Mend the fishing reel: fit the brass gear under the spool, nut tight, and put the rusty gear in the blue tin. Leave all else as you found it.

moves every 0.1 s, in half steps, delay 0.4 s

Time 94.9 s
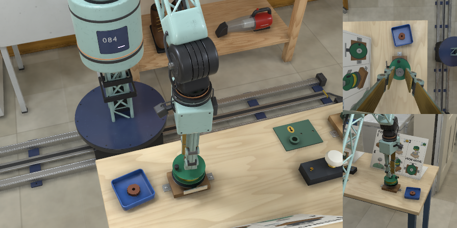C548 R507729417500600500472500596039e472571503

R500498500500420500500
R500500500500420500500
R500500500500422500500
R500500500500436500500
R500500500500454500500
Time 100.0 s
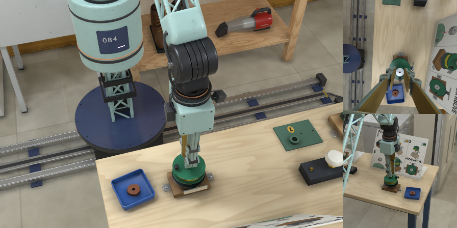C548 R507729416500600500507500400029e472571503

R500500500500558500500
R500500500500538500500
R500500500500520500500
hold
hold
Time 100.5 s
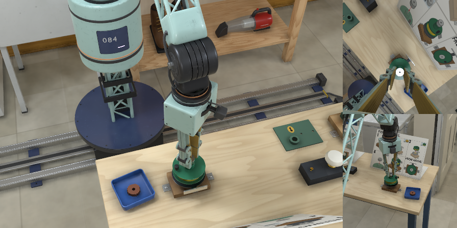C548 R507729417500600500442500418029e472571503

R500500500500500500510
hold
hold
hold
R500500500500498500500
R500500500500482500500
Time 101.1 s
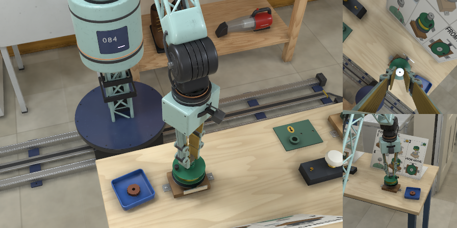C548 R507729417500600500435500424029e472571503

R500500500500458500500
R500500500500438500500
R500500500500426500500
R500500500500422500500
R500500500500420500500
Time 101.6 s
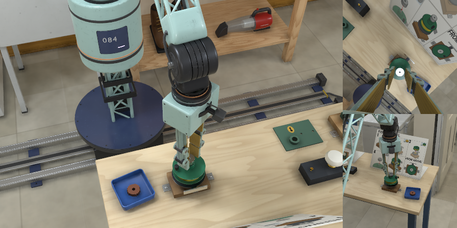C548 R507729417500600500448500415039e472571503

R500500500500420500500
R500500500500422500500
R500500500500422500500
R500500500500420500500
R500500500500420500500
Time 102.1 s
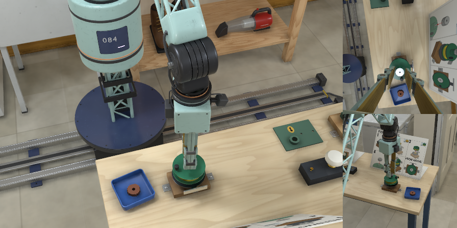C548 R507729417500600500519500402039e472571503

R500500500500422500500
R500500500500422500500
R500500500500422500500
R500500500500422500500
R500502500500420500500
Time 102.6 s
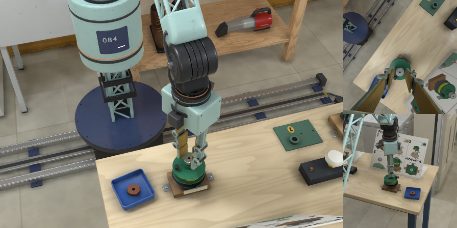C548 R507729417500600500582500442039e472571503

R500502500500420500500
R500500500500422500500
R500498500500422500500
R500500500500420500500
R500500500499420501500
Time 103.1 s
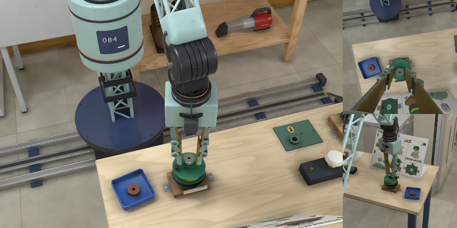C548 R507729417500600500599500515039e472571502

R500500500499422501500
R500500500500422500500
R500500500500420500500
R500500500500420500500
R500500500500422500500
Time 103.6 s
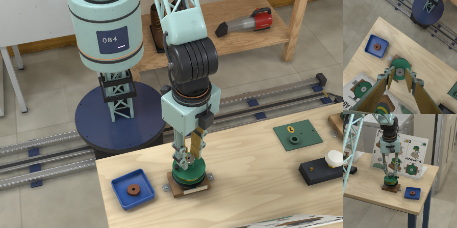C548 R507729417500600500562500579039e472571503

R499502499500422500500
R500500500500420500500
R500498500500422500500
R500500500500422500500
R500500500500420500500
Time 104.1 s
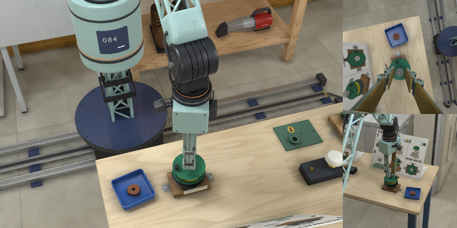C548 R507729416500600500490500599039e472571503

R500500500500420500500
R500500500500422500500
R500500500500422500500
R500500500500420500500
R500500500500424500500
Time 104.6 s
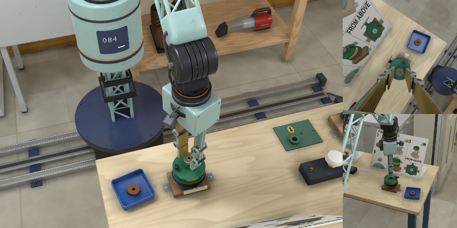C548 R507729416500600500424500565039e472571503

R500500500500440500500
R500500500500460500500
R500500500500482500500
R500500500500496500500
hold
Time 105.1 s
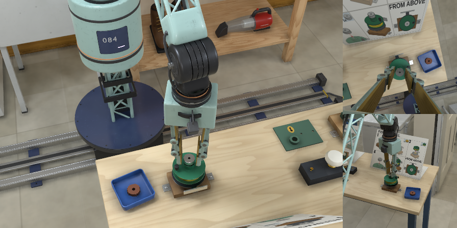C548 R507729416500600500400500500039e472571503

R500500500500500500483
hold
hold
hold
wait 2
R500500500500506500492
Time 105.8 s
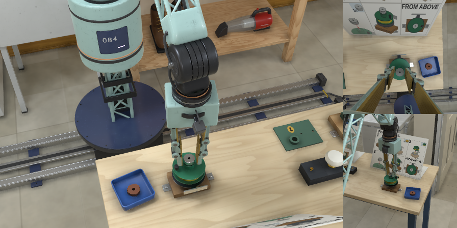C548 R507729416500600500400500491030e472571503

R500500500500528500500
R500500500500552500500
R500500500500568500500
R500500500500576500500
R500500500500578500500
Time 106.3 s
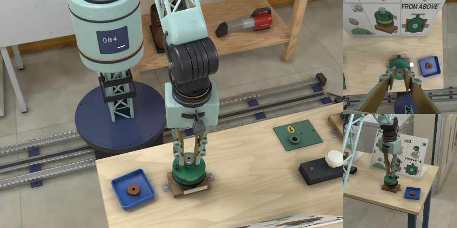C548 R507729416500600500400500496029e472571503

R500500500500578500500
R500500500500578500500
R500500500500580500500
R500500500500580500500
R500500500500580500500
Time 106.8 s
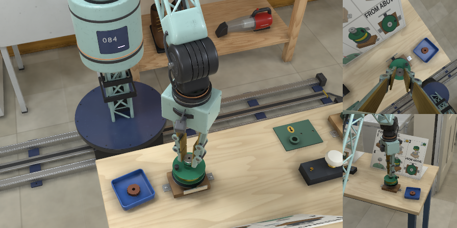C548 R507729416500600500420500560029e472571503

R500500500500578500500
R500500500500578500500
R500500500500580500500
R500500500500580500500
R500500500500580500500
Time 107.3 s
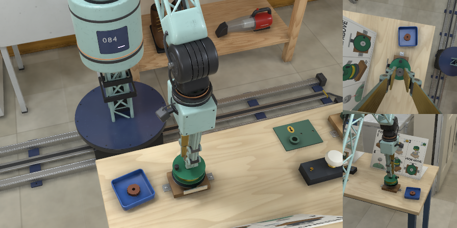C548 R507729416500600500484500599029e472571503

R500500500500580500500
R500500500500578500500
R500500500500578500500
R500500500500578500500
R500500500500580500500
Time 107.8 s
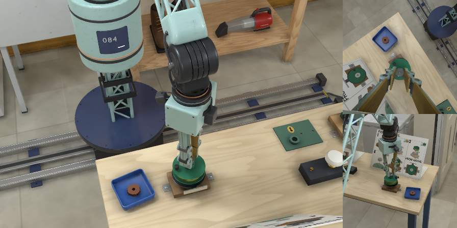C548 R507729417500600500557500582029e472571503

R500500500500580500500
R500500500500580500500
R500500500500578500500
R500500500500578500500
R500500500500580500500
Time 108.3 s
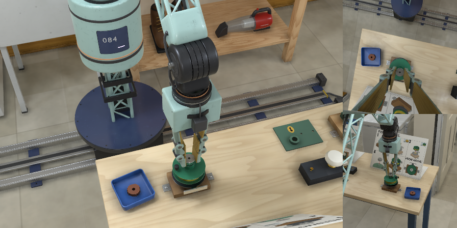C548 R507729417500600500598500521029e472571503

R500500500500580500500
R500500500500578500500
R500500500500578500500
R500500500500580500500
R500500500500580500500
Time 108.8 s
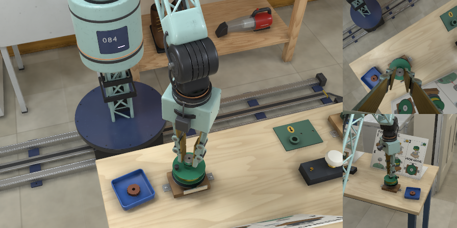C548 R507729417500600500585500447029e472571503

R500500500500578500500
R500500500500578500500
R500500500500580500500
R500500500500580500500
R500500500500580500500
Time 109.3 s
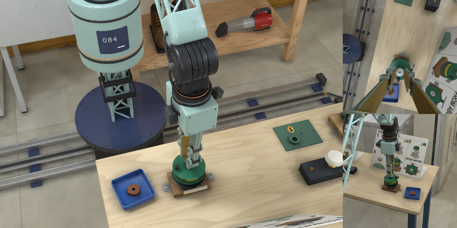C548 R507729416500600500525500403029e472571503

R500500500500568500500
R500500500500552500500
R500500500500532500500
R500500500500514500500
hold
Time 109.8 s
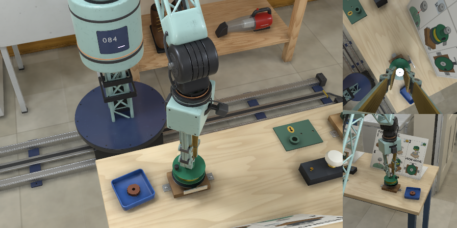C548 R507729416500600500452500412029e472571503

hold
R500500500500500500510
hold
hold
hold
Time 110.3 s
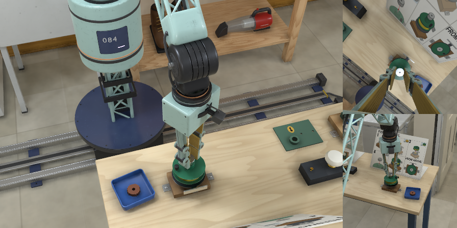C548 R507729416500600500435500424029e472571503

R500500500500496500500
R500500500500474500500
R500500500500452500500
R500500500500434500500
R500500500500424500500
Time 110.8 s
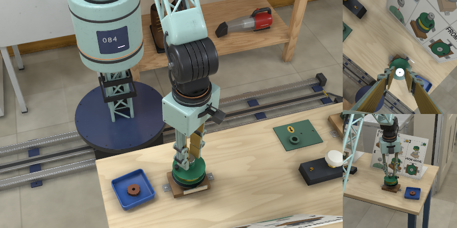C548 R507729416500600500436500423039e472571503

R500500500500420500500
R500500500500420500500
R500500500500420500500
R500500500500422500500
R500500500500422500500
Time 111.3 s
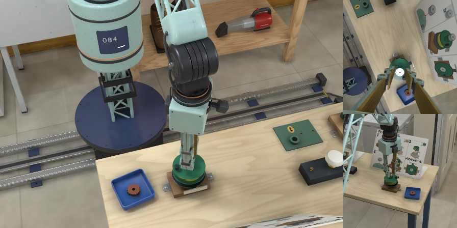C548 R507729416500600500493500400039e472571503

R500500500500420500500
R500500500500420500500
R500500500500422500500
R500500500500422500500
R500500500500420500500
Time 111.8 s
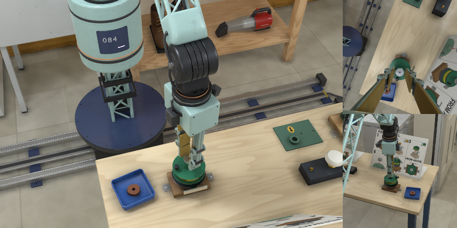C548 R507729416500600500564500423039e472571503

R500500500500422500500
R500500500500422500500
R500500500500422500500
R500500500500422500500
R500500500500420500500
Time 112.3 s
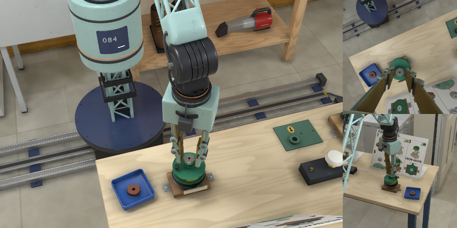C548 R507729416500600500599500488039e472571503

R500500500500420500500
R500500500500422500500
R500500500499422501500
R500500500499420501500
R500500500500420500500
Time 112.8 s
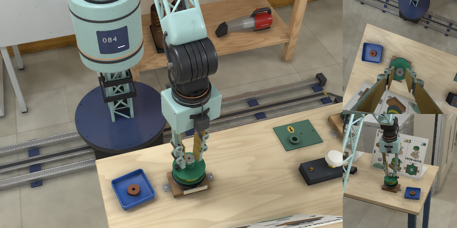C548 R507729416500600500580500560039e472571502

R500500500500422500500
R500500500500422500500
R500500500500420500500
R499502499500420500500
R500500500500422500500
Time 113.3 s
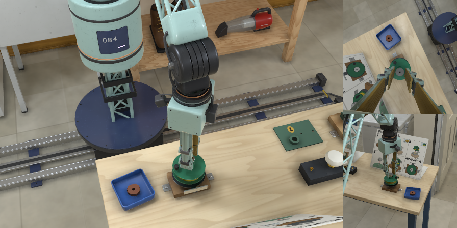C548 R507729416500600500516500599039e472571503

R500500500500422500500
R500500500500420500500
R500500500500420500500
R500500500500422500500
R500500500500422500500
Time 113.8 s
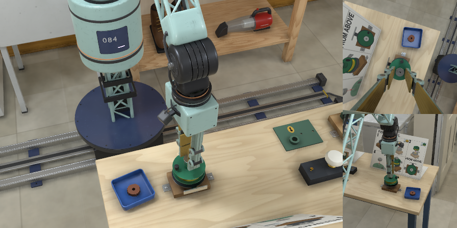C548 R507729416500600500443500582039e472571502

R500500500500422500500
R500500500500430500500
R500500500500446500500
R500500500500466500500
R499500501500486500500
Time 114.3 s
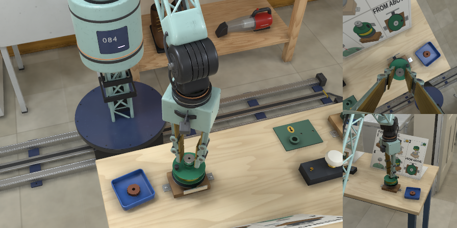C548 R507729416500600500402500520039e472571502

R500500500
hold
R500500500500500500483
hold
hold
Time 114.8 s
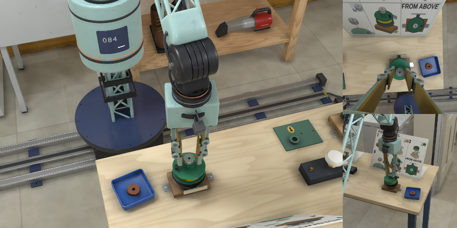C548 R507729416500600500400500492039e472571502

hold
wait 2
R500500500500512500492
R500500500500536500500
R500500500500556500500
R500500500500570500500
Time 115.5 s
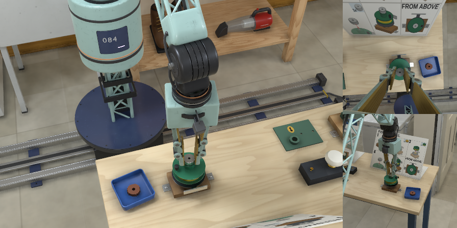C548 R507729416500600500400500492029e472571502

R500500500500578500500
R500500500500578500500
R500500500500580500500
R500500500500580500500
R500500500500580500500
